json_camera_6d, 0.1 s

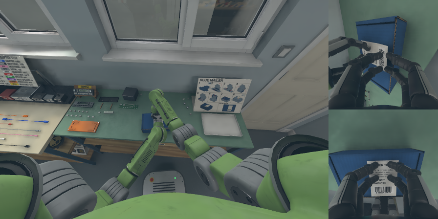R -49 54 888, 0 55 84, 100 -6 4, 19, tips 18 -17 147, 18 17 146, -18 17 147, -18 -19 147. L -43 123 831, -5 -4 100, 6 100 5, 5, tips 19 13 145, 18 -9 144, -18 -8 144, -18 11 144. Base. Camera 851, 0 -56 -83
{"right": {"position": [-0.049, 0.054, 0.888], "rotation": [-0.074, -0.834, 0.546, 0.997, -0.060, 0.044], "gripper": 0.019, "thumb": [0.018, -0.017, 0.147], "index": [0.018, 0.017, 0.146], "middle": [-0.018, 0.017, 0.147], "ring": [-0.018, -0.019, 0.147]}, "left": {"position": [-0.043, 0.123, 0.831], "rotation": [0.997, -0.062, 0.044, 0.060, 0.997, 0.046], "gripper": 0.005, "thumb": [0.019, 0.013, 0.145], "index": [0.018, -0.009, 0.144], "middle": [-0.018, -0.008, 0.144], "ring": [-0.018, 0.011, 0.144]}, "base": [0.000, 0.000, 0.000]}

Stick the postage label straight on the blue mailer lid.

{"right": {"position": [-0.048, 0.062, 0.895], "rotation": [-0.076, -0.826, 0.558, 0.997, -0.063, 0.043], "gripper": 0.024, "thumb": [0.018, -0.020, 0.148], "index": [0.018, 0.019, 0.148], "middle": [-0.018, 0.020, 0.148], "ring": [-0.018, -0.021, 0.148]}, "left": {"position": [-0.043, 0.125, 0.829], "rotation": [0.997, -0.064, 0.048, 0.062, 0.997, 0.034], "gripper": 0.015, "thumb": [0.019, 0.015, 0.147], "index": [0.018, -0.015, 0.147], "middle": [-0.018, -0.015, 0.147], "ring": [-0.018, 0.015, 0.147]}, "base": [0.000, 0.000, 0.000]}
